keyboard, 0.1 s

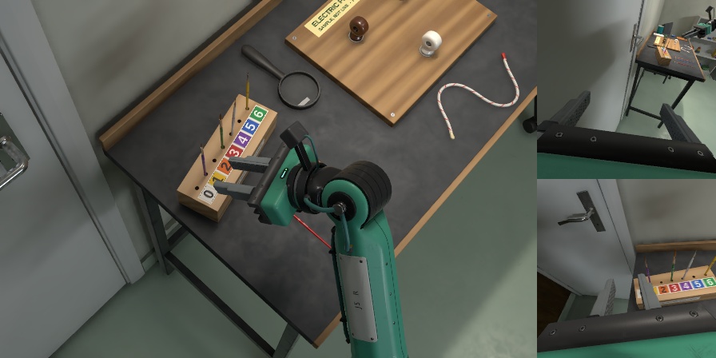R -2 864 386, -78 53 34, 44 8 89, 36. L -607 829 -36, 42 35 84, 89 3 -46, 110. Camera 1083, 6 91 40, 100 -6 0

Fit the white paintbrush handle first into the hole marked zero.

R> d13 f5 w18 l2 x20
